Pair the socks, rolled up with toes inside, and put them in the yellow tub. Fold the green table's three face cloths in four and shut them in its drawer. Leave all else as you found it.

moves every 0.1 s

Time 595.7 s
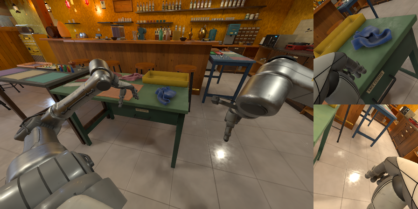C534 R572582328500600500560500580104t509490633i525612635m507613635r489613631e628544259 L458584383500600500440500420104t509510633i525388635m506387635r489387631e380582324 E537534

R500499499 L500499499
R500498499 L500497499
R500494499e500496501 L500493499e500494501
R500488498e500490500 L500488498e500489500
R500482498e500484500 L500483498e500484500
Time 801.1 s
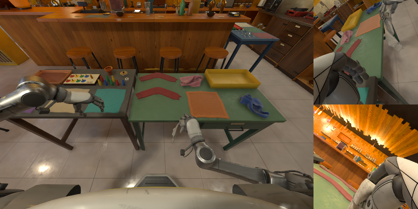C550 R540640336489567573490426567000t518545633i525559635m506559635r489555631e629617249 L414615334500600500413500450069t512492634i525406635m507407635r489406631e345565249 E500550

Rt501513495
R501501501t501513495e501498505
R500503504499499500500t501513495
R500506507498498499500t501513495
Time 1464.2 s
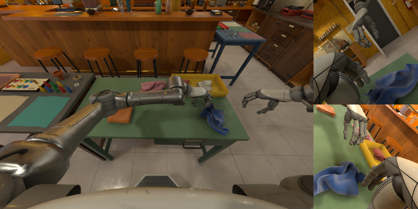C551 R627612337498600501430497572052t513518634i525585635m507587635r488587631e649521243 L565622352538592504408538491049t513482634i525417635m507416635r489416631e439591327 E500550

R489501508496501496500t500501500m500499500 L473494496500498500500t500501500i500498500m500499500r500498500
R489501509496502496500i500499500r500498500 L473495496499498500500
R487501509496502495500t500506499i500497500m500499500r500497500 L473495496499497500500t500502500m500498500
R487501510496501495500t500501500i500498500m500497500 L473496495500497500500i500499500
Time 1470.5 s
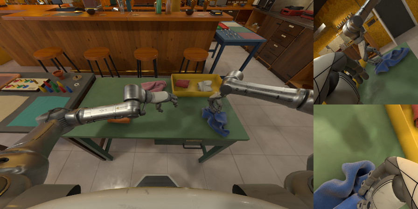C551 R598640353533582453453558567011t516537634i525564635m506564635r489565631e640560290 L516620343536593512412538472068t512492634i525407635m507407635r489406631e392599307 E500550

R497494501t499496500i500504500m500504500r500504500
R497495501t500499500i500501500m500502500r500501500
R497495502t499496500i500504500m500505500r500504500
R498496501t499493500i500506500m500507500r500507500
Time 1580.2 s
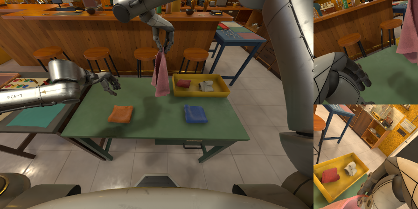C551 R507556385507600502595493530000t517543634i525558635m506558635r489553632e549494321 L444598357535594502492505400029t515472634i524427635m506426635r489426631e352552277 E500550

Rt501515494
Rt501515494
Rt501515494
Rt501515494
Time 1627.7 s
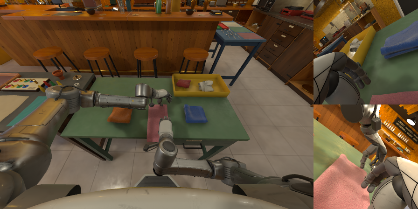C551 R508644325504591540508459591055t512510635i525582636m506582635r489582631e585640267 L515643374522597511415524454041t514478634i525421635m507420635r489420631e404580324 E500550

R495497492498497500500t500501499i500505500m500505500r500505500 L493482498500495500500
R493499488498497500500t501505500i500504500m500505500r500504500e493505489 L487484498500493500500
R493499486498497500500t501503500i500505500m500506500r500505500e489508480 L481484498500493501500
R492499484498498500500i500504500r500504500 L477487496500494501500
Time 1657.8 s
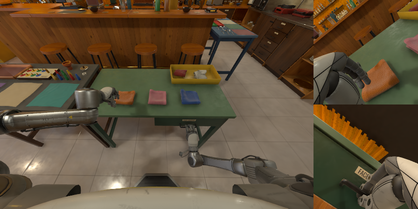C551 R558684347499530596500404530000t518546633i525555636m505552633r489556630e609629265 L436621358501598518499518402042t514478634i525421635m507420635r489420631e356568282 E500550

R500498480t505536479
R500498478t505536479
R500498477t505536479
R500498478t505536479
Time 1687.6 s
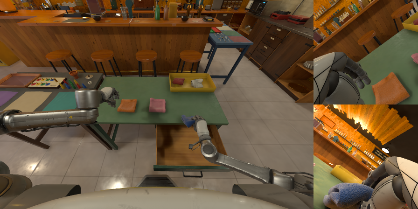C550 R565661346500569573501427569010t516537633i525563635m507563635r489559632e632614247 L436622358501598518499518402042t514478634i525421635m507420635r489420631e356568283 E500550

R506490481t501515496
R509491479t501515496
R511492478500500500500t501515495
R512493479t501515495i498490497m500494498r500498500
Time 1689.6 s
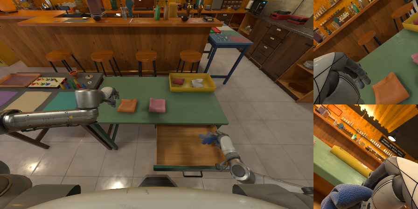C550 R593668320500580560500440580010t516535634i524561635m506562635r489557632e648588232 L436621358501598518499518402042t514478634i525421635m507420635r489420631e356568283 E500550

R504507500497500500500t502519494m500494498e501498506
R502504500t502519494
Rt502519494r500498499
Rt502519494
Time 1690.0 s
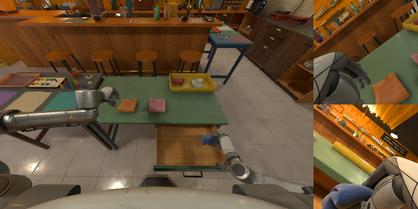C550 R594671320500582558500442582010t516535635i524561635m507561635r489557632e648588233 L436622358501598518499518402042t514478634i525421635m507420635r489420631e356568283 E500550

Rt502519494
Rt502519494
Rt502519494
Rt502520494
Rt502520494
Rt502520494m499494498
R500499502t502520493i499489496r500498499
R501499505t502520493r500497499
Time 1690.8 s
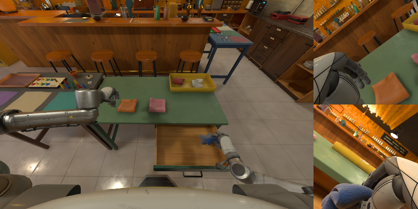C550 R595671321500582558500442582009t516535635i524561635m506561636r489557632e648588233 L436622358501598518499518402042t514478634i525421635m507420635r489420631e356568283 E500550

R501499508t502520493
R501500510t502520493
R501500512501500500500t502520493
R501501514t502520493
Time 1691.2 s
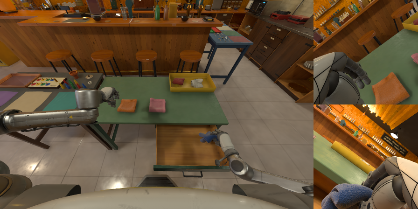C550 R595671325500581558500442581009t516535635i525560635m506561636r489556632e648589235 L436622358501598518499518402042t514478634i525421635m507420635r489420631e356568283 E500550

R501501515501500500500t502520493
R501502514t502520493
R500502514501500500500t502520493
R500502515t502520493
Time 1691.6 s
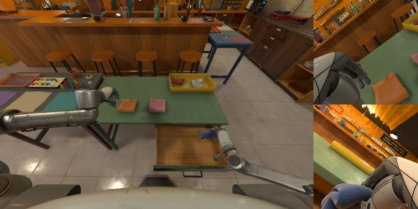C550 R596672331500581559500441581009t516535635i525560635m506561636r489556632e646592238 L436622358501598518499518402042t514478634i525421635m507420635r489420631e356568283 E500550

R500503516500501500500t502520493m500494497
R500505515498501500500t502520493
R499507513498500500500t502520494
R499508508497500500500t502520494
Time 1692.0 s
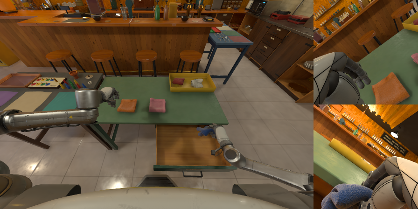C550 R595675338500582558501442582009t516535635i525560635m506561635r489556632e645595241 L436622358501598518499518402042t514478634i525421635m507420635r489420631e356568283 E500550

R500510501496500500500t502520494e498502507
R500511495495500500500t502520494
R500512491495500499500t502520494
R500512489495500499500t502520494
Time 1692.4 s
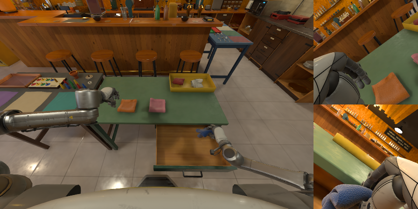C551 R596680337501585552501448585009t516535635i525560635m506561635r489556632e644596242 L436622358501598518499518402042t514478634i525421635m507420635r489420631e356568283 E500550

R500511489494500500500t502521494
R500511489494500500500t502521494
R500510489494500500500t502521493
R500510488495500500500t502521493m500494498
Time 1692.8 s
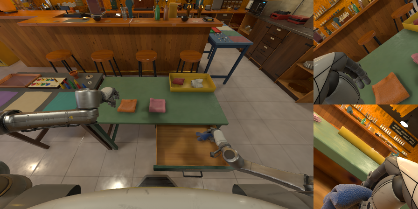C550 R596685332501589545501455589009t516535635i525560635m506560635r489556632e644597241 L436622358501598518499518402042t514478634i525421635m507420635r489420631e356568283 E500550

R500509488495500500500t502521493
R500509489494500500500t502521493
R500509489494500500500t502521493i498489497
R500510489494500500500t502521493
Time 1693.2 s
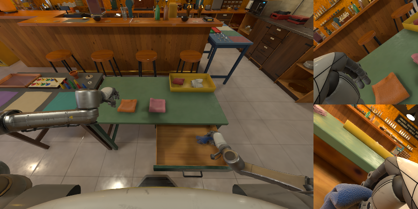C550 R596690328501592538501462592009t516535635i525560635m506560635r489556632e644597240 L436622358501598518499518402042t514478634i525421635m507420635r489420631e356568283 E500550

R499511489494500500500t502521493m500494498r500497499e501499503
R500510489494500500500t503522493m500493498
R500509489494500500500t503523493i498490496
R500509488494500500500t503523493
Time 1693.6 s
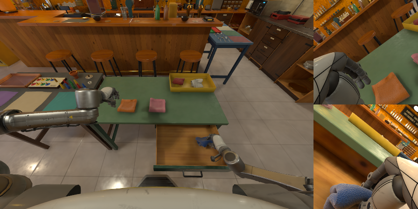C551 R596694323500595530501470595009t516533635i525558636m507559635r489555632e644596241 L436622358501598518499518402042t514478634i525421635m507420635r489420631e356568283 E500550

R500509488494500500500t503524493i498489496r500497500
R500509488494500500500t503524492
R500509488494500500500t503524492
R500508488494500500500t503525492m499494497
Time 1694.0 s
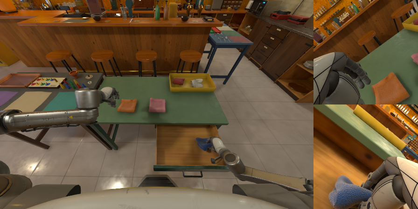C550 R596698318500597522501478597009t515533636i525557635m507558635r489554632e644596240 L436622358501598518499518402042t514478634i525421635m507420635r489420631e356568283 E500550

R500507489495500500500t503525492
R500506491496500500500t503525492
R500504493496500500500t503525492m500494498
R500502495t503525492r500498499
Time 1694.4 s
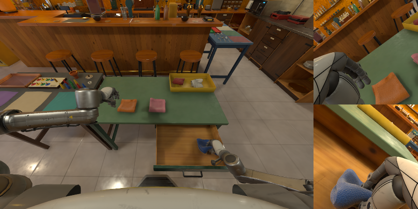C550 R596701314500599516501484599009t515533636i525557635m506558635r489554632e644596240 L436622358501598518499518402042t514478634i525421635m507420635r489420631e356568283 E500550

Rt503525492
R500500498t503525492
Rt503525492
Rt503525492
Rt503525492
R499501499499500500500t502519495i499494498m500497499r500501499
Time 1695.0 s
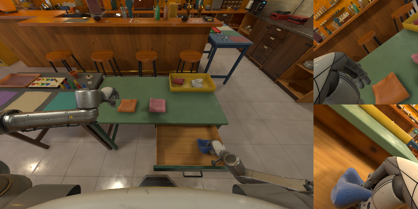C550 R596702314500599515501485599009t515533636i525557635m506558635r489553632e644596240 L436622358501598518499518402042t514478634i525421635m507420635r489420631e356568283 E500550

R499502499t502512497i500501499m500501499r500506499
R500502499498500500500t501505499i500507500m500506500r500509500
R500502499t501508498i499503500m500503500r500507500
Rt501505498i499504500m500504500r500508500
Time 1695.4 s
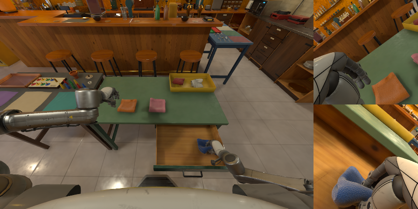C550 R596703313500599513501487599013t516534635i525564636m506563636r489562632e644596241 L436622358501598518499518402042t514478634i525421635m507420635r489420631e356568283 E500550

R499501498498500499500t501506498r500503499
Rt500502498i500505499m500505500r500505500
R500500499498500500500t501503499i500502499m500502500r500501500e501497507
R500500499498500500500t500499499i500504499m500505500r500504500
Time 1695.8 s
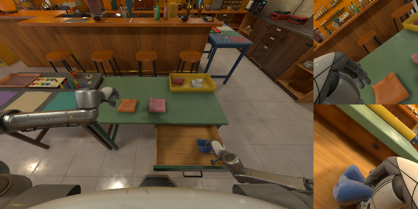C550 R596704313500599511501489599016t516536634i525568635m506568636r489567631e644596242 L436622358501598518499518402042t514478634i525421635m507420635r489420631e356568283 E500550

R500500499498500500500t500498499 L500499499
R500500497498500500500t499494499i500506499m501507499r500506500
R500500497498500500500i500502501m500502500r500503500
R500499498498500500500t499493500i500503501m500503500r500505500
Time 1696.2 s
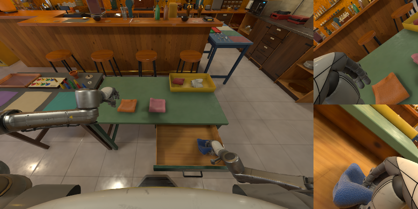C550 R596704312500600508501492600027t515530633i525573635m507574635r489572631e645595244 L436622358501598518499518402042t514478634i525421635m507420635r489420631e356568283 E500550

R500499499497500500500t499495501i500503501m500502500r500504500
R499499499t499493501i500506500m500506500r500507500
R499499499498500500500t499497501i500502500m500502500r500503500
R499500498498500500500t499496500i500504500m500504500r500504500
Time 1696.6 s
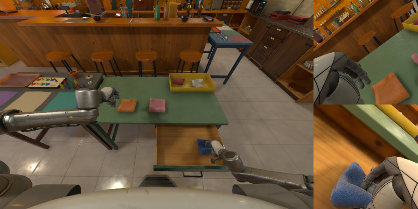C550 R596704312500600504501496600038t514523634i525578636m507578635r489578631e645594245 L436622358501598518499518402042t514478634i525421635m507420635r489420631e356568283 E500550

R500499498498500500500t500498500i500501500m500501500r500502500
Rt499495500i500505500m500505500r500505500
R500499499499500500500t500499500i500501500m500501500r500501500
R500500499498500500500t499496500i500504500m500504500r500504500
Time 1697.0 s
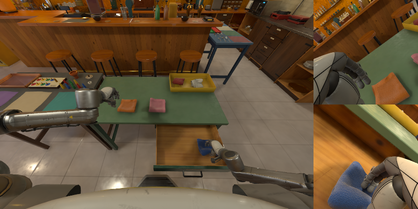C550 R596704311500600502501498600045t514520634i525581636m507581635r488582631e645594246 L436622358501598518499518402042t514478634i525421635m507420635r489420631e356568283 E500550

Rt500499500i500501500m500501500r500501500
R500499499498500500500t499496500i500505500m500505500r500505500
Rt499493500i500507500m500507500r500507500
Rt499492500i500508500m500508500r500508500
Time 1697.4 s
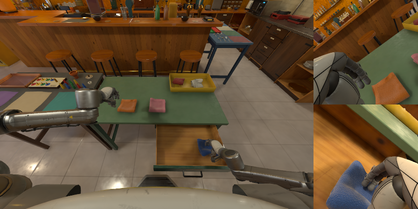C550 R596704311500600500501500600057t513514634i525588636m507588635r488589631e645593247 L436622358501598518499518402042t514478634i525421635m507420635r489420631e356568283 E500550

hold
hold
hold
hold
R499499498498500500500t500498500i500502500m500502500r500502500
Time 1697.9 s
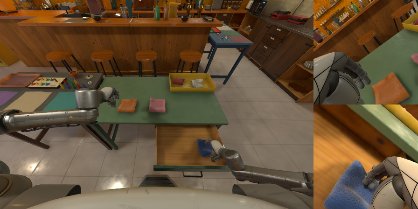C550 R596704311500600499501501600065t512510634i525591636m507591635r488592631e645593247 L436622358501598518499518402042t514478634i525421635m507420635r489420631e356568283 E500550

R499498497496500500500t500499500i500501500m500501500r500501500
R500498497495500500500t499496500i500504500m500504500r500504500
R500498498496500500500t500498500i500502500m500502500r500502500
R499498497496500500500t499496500i500505500m500505500r500504500
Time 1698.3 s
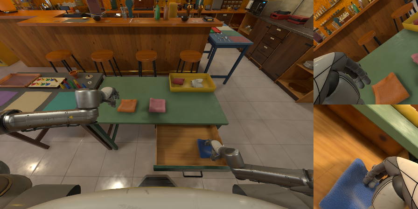C551 R596704310500600493501507600071t511507634i525594636m507595635r488595631e646591249 L436622358501598518499518402042t514478634i525421635m507420635r489420631e356568283 E500550

R499498497496500500500t500498500i500502500m500502500r500502500
R500498497496500500500t499495500i500505500m500505500r500505500
R500498497496500500500t500497500i500502500m500502500r500502500
R500497498496500500500t499495500i500505500m500505500r500505500
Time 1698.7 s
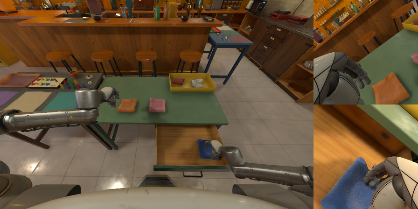C550 R595703309500599487501513599080t511503634i525599636m507599635r488599631e646589252 L436622358501598518499518402042t514478634i525421635m507420635r489420631e356568283 E500550

R500497498496500500500t499495500i500505500m500505500r500505500
R500498498
hold
hold
hold
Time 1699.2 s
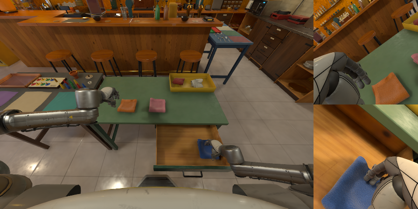C550 R596703308500599484501516599090t510498634i525604636m507604635r488604631e647588253 L436622358501598518499518402042t514478634i525421635m507420635r489420631e356568283 E500550

R500494499
R499488499
R499481500
R499477499501500500500e506482503
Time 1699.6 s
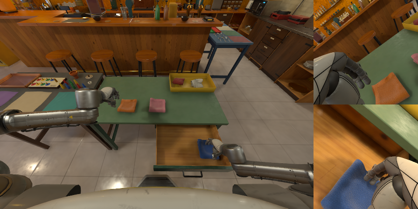C551 R595697308500599485501515599090t510498634i525604636m507604635r488604631e648585253 L436622358501598518499518402042t514478634i525421635m507420635r489420631e356568283 E500550

R498471499502500500500
R496467500502500500500
R492464501503500500500
R488463503503500500500m500499500r500499500
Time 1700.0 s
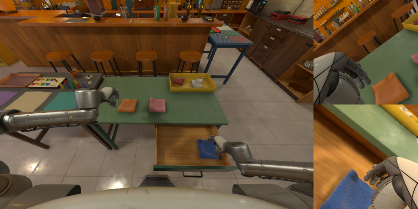C551 R593684309500599489501511599090t510498634i525604636m507604635r488604631e651576253 L436621358501598518499518402042t514478634i525421635m507420635r489420631e356568283 E500550

R485464504503500500500
R483466506503500500500t500506500i500497500m500498500
R480470507503500500500t500501500i500499500m499500500e500493509
R479474508503500500500t500503500i500498500m500498500e499497511
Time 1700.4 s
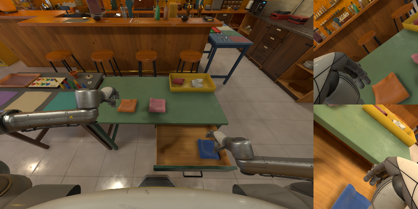C550 R586670312500600493501507600085t510501634i525602636m506602635r488603631e652571254 L436621358501598518499518402042t514478634i525421635m507420635r489420631e356568283 E500550

R479479509503500500500t500498499i500501499m499500500e497503512
R479483510503500500500m500501500e496507513
R478485512503499500500i500501500m500501500
R476486514
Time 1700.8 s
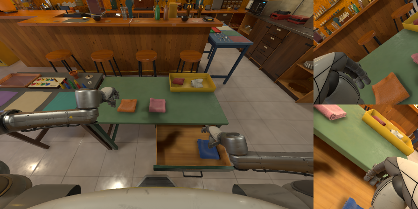C550 R577663317500600497501503600087t510500633i525603635m506603635r488603631e650573259 L436621358501598518499518402042t514478634i525421635m507420635r489420631e356568283 E500550

R474487516502500500500
R473488518503500500500m500499500
R472489519503500500500
R470489521502500500500
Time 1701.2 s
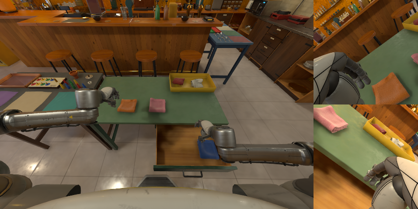C551 R566659325500600500501500600087t510500633i525603636m506602635r488603631e646580268 L436621358501598518499518402042t514478634i525421635m507420635r489420631e356568283 E500550

R470489522502500500500e482517531
R470491522503500500500e480515532
R470492523503500500500
R470493523503500500500t500501500i500499500r500499500
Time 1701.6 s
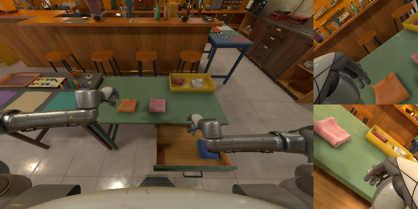C551 R553655335500600503501497600086t510500633i525603636m506602635r488603631e638587280 L436621358501598518499518402042t514478634i525421635m507420635r489420631e356568283 E500550

R470494523
R471496522502500500500
R472497522503500500500
R472498522e474510525
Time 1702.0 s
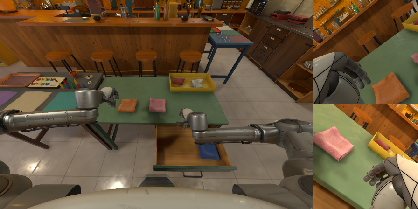C551 R541654344500600506501494600085t510500633i525602635m506602635r488603631e628594291 L436622358501598518499518402042t514478634i525421635m507420635r489420631e356568282 E500550

R472499522e473507526
R472500523e473507525
R471502523e472508523
R471502524e470507522
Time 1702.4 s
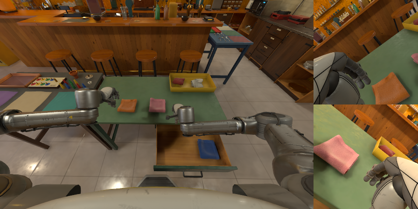C551 R529655354500600506501494600085t510500633i525602635m506602635r488603631e617597301 L436621358501598518499518402042t514478634i525421635m507420635r489420631e356568282 E500550

R471502524e470506521
R472504524r500499500e470506519
R472505524e470505518
R473505524e470504516
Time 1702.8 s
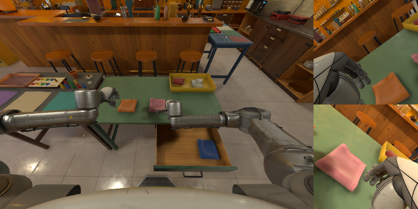C551 R518657365500600506501494600085t510500633i525602635m506602635r488602631e604599309 L436621358501598518499518402042t514478634i525421635m507420635r489420631e356568282 E500550

R475506522e471504514
R477507521e472504512
R478508519e473504510
R481509517e475504508
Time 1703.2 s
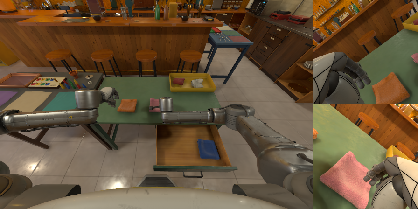C551 R508661374501600506501494600085t510500633i525602635m506602635r488602631e592601314 L436622358501598518499518402042t514478634i525421635m507420635r489420631e356568282 E500550

R483514515e477505506
R486519513
R489522510500500501500
R492523508499500501500
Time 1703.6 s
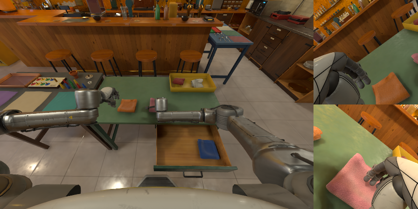C551 R502669379500600505501495600085t510500633i525602635m506602635r488602631e584603316 L436622358501598518499518402042t514478634i525421635m507420635r489420631e356568282 E500550

R495519505
R497514503500500500500
R499507501
hold
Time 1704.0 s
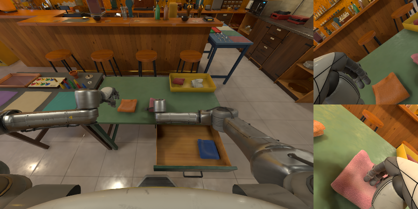C551 R500674381500600505501495600085t510500633i525601636m506601635r488602631e579606315 L436621358501598518499518402042t514478634i525421635m507420635r489420631e356568282 E500550

hold
Rr501500500
hold
Rm501500501
Rr500501500
hold
R501501498
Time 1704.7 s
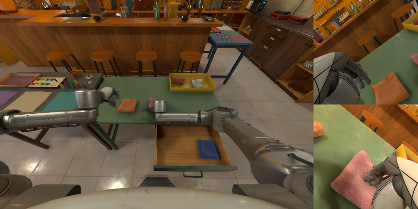C551 R500674381500600506501494600084t510500633i525601636m507601636r489602631e579606315 L436622358501598518499518402042t514478634i525421635m507420635r489420631e356568282 E500550

R501501496
R501501492500500500500
R501501488m500499500
R501501484500500500500m500498499r500499500e505502497
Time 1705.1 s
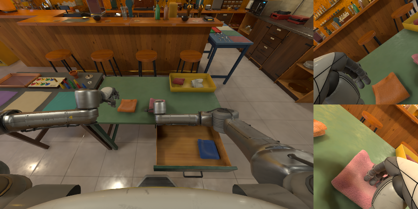C551 R500674378500600507501493600086t510500633i525603635m507603636r489603631e580607314 L436622358501598518499518402042t514478634i525421635m507420635r489420631e356568282 E500550

R502501481501500500500i500498500e506503496
R503502479i500497500m500497500e507505494
R502502479501500500500t500501500e506506493
R502501479501500500500i500497500
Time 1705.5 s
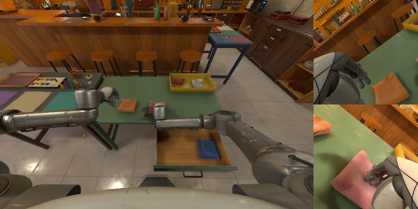C551 R500674371500600509501491600084t510501633i525601635m507601635r489602631e583609312 L436621358501598518499518402042t514478634i525421635m507420635r489420631e356568282 E500550

R501501479501500500500
R502502480501500500500m500498500
R502502481502500500500
R502503481503500500500
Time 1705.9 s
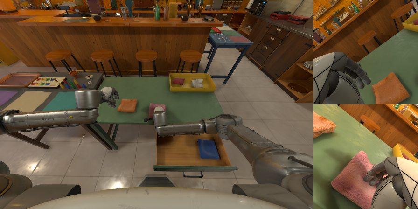C551 R501674364500599513501487599083t511501633i525601635m507601635r489602631e585612309 L436622358501598518499518402042t514478634i525421635m507420635r489420631e356568282 E500550

R502503482506500500500e503507492
R502505483509500500500i500498501
R501506483510500500500
R501507483511500500500
